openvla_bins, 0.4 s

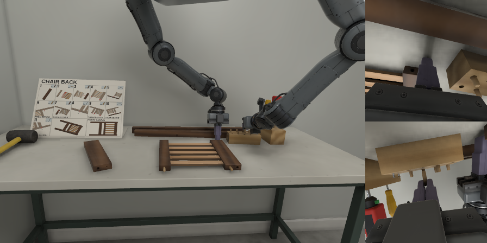R 296 23 1006, -10 17 98, -100 -2 -10, 6. L 167 83 1029, -1 100 -1, 100 1 10, 0. Base. Camera 349, 4 -97 -25

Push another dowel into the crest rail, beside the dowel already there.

119 122 92 105 157 205 0 128 128 128 128 128 128 0 128 128 128
